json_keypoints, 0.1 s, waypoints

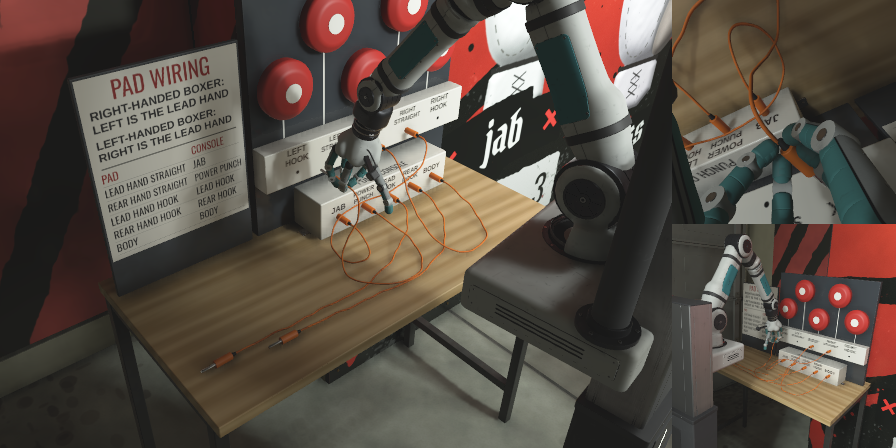R 603 7 191, 31 2 -95, 95 7 31, 89, tips 0 -119 127, 11 -4 147, 13 14 146, -13 15 148, -12 -4 147. Base. Camera -245 955 942, 56 -61 -56, -73 -68 1
{"arm": {"points": [565.7, 4.9, 305.1, 551.7, 3.3, 174.1, 654.6, 11.2, 208.1], "thumb": [0.0, -118.7, 127.0], "index": [11.4, -4.0, 146.7], "middle": [12.8, 13.5, 146.4], "ring": [-12.9, 14.9, 147.9], "little": [-12.0, -3.8, 146.5]}, "base": [0.0, 0.0, 0.000]}

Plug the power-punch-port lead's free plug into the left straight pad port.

{"arm": {"points": [604.8, -47.5, 307.4, 579.2, -42.8, 181.3, 670.2, -56.1, 196.8], "thumb": [0.0, -118.7, 126.9], "index": [12.0, -4.1, 146.5], "middle": [-0.4, 13.2, 142.1], "ring": [0.4, 13.1, 143.3], "little": [-12.5, -3.9, 146.3]}, "base": [-0.4, 0.1, 0.000]}
